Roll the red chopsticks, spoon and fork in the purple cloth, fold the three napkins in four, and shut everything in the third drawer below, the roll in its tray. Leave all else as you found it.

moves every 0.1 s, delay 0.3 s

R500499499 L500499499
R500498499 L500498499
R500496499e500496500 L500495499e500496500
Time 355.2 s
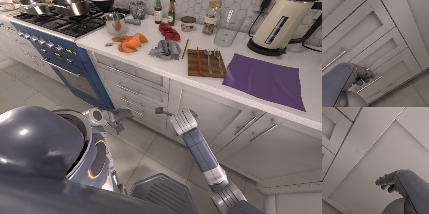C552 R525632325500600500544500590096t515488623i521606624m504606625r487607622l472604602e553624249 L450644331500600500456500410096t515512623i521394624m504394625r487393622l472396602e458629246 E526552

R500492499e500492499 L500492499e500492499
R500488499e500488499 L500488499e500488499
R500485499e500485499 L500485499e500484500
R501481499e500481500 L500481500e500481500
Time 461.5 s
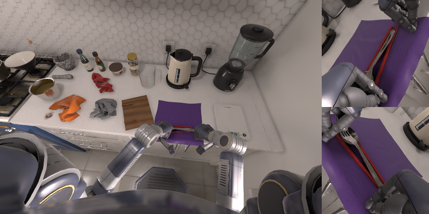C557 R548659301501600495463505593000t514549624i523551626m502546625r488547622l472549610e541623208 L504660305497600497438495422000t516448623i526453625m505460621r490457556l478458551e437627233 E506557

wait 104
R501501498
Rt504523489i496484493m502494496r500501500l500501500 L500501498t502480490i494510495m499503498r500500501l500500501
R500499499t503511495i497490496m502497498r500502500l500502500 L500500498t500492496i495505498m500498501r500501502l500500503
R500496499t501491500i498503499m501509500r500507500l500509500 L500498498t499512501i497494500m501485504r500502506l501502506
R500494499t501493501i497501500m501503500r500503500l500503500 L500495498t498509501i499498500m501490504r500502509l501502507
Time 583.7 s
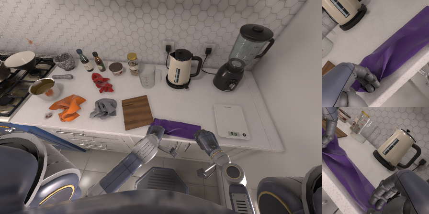C557 R546655299488591540474458587009t515537623i521560624m504561625r487561621l472563609e550605182 L496658300501600500473500404050t515486625i523421625m507421625r490460566l479461560e430624224 E506557

R500497497499500500500t500492500i500508500m500508500r500508500l500508500 L499495498501500500500
R500492497497500499500t500498500i500502500m500502500r500502500l500502500 L499492497502500500500
R500486498495500498500t500493500i500507500m500507500r500507500l501507500 L498487497503500499500
R500482499493500498500t500496500i500503500m500503500r500503500l501504500 L497484497503500499500
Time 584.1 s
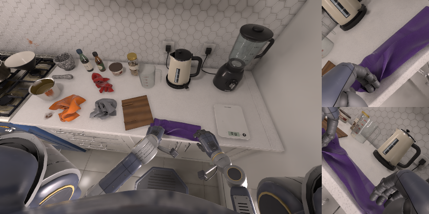C557 R546655297488591540474458587028t515525624i521568625m504569625r487569621l472571609e551603181 L495657300500600500473500404050t515486625i523421625m507421625r490460566l479461560e430623224 E506557

R500481499492500498500t500492500i500507500m500507500r500507500l500507500 L497482496503500499500
R500482499493500498500i500505500m500505500r500505500 L498483496504500499500
R501485499494500498500 L498486497
R501489499496501499500 L499490498502500500500
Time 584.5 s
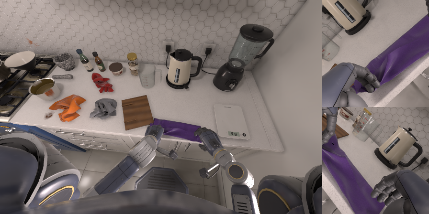C557 R546649297490594533473466590041t515519624i521575625m504575625r487575621l473578610e546604182 L495651299502600504473505404050t515486625i523421625m507421625r490460566l479461560e428623223 E506557

L500495499
R500498499499500500500
hold
R500500500
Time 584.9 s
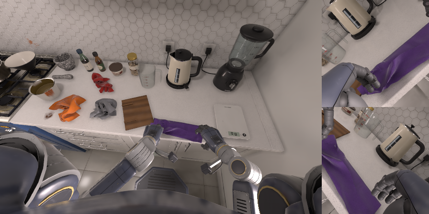C557 R547644296493596526473473593050t515514624i521579625m504579625r487580621l472581610e542607185 L494646298502600509473509404050t515486625i523421626m507421625r490460566l479461560e427622222 E506557

hold
hold
hold
hold
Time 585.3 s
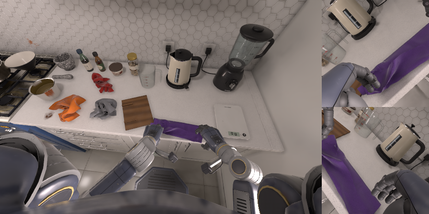C557 R547644296493597525473474593050t515514624i521579625m504579625r487580621l472581610e542607185 L494646298502600508473509404050t515486625i523421625m507421625r490460566l479461560e427622222 E506557

hold
R500500500
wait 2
L507499506498500500500t500499500i500501500m500501500
L515498515496500501500i501500500
L524498524494500502500t500495500i500503500m500503500r500500499l500500499
L530498530492500502500t500497500r499500500l500500499
L532498532491500502500t500495499m500503499
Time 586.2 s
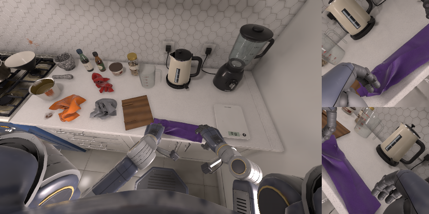C557 R547644296493597525473474593050t515514624i521579625m504579625r487580621l472581610e543607186 L498646301502600506473506404049t515485625i524421626m507421625r490460566l479461560e432625228 E506557

L529499529492500502500t500499500i500502500m500502500l500500501
L522504521493500502500t500496500i500503500m500502500l501500500
L515509513494499501500t500501500i500502500l500500501
L510513508495500501500t500501500
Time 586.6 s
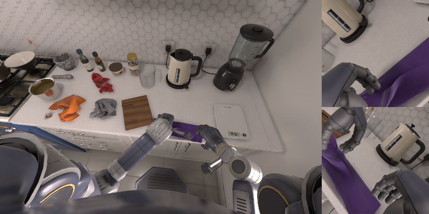C557 R547644296493597525473474593050t515514624i521579625m504579625r487580621l472581610e542607185 L509645311498600495473494404042t515481624i523424626m507424625r490460566l479461559e443629246 E506557

L507513504496500501500
L503511498497500500500
L500508493t500499500i500501500l501500500
L498505490500500500500t500495500i500503500m500502500r500500499l501500499
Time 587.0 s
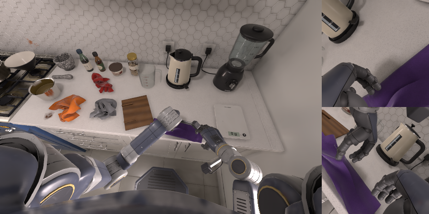C557 R547644296493597525473474593050t515514624i521579625m504579625r487580621l472581610e542607185 L515650317496599485474485405040t515481624i523426626m506426625r490460566l478461560e451629259 E506557

L498503488t500497500i500502500r501500500
L497502489t500496500i500503500m500502500r500500499
L497501489t500499500m500502500r500500501
L498500490t500496499i500503499r500500499
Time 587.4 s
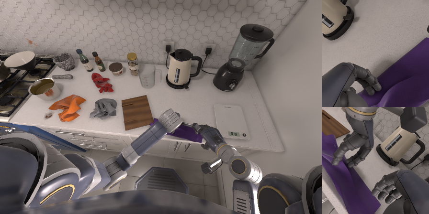C557 R547644296493597525473474593050t515514624i521579625m504579625r487580621l472581610e542607185 L515653314496599483474483405036t515478624i523428626m506427625r490460566l479461560e451629258 E506557

L498500490t500499500i500501500m500502500r500500501
L497500490t500496500i500502500r500500499
L497500490t500491499i500505500m500504499r500499498l500500498
L498500491t499501500i501500500m500501500r500499500l500500501
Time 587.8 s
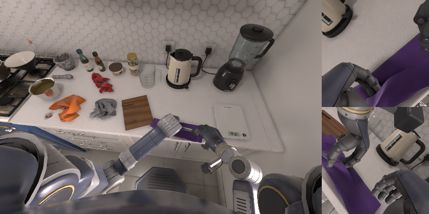C557 R547644296493597525473474593050t515514624i521579625m504579625r487580621l472581610e542607185 L514654310496599483474483405030t516475624i523431625m506429625r490460566l479461559e449629255 E506557

L499500494i500498500r500500501l500500501
hold
Li500499500
hold
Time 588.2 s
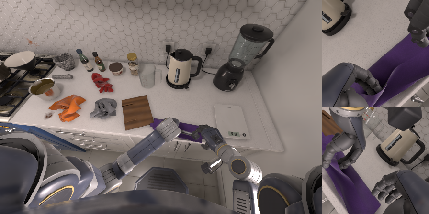C557 R547644296493597525473474593050t515514624i521579625m504579625r487580621l472581610e542607185 L514654306496599483474483405027t515473624i524432625m506431625r490459566l479461559e447629252 E506557

hold
R501500499 L499500499t501498500i500501500
R503500499 L499501498t501493499i500503499m500503499r500500499l500500499
R505499499 L499502498t500496500i500505500m500504500r499500500l501500500
R507499499 L500503498t500497500r500500501
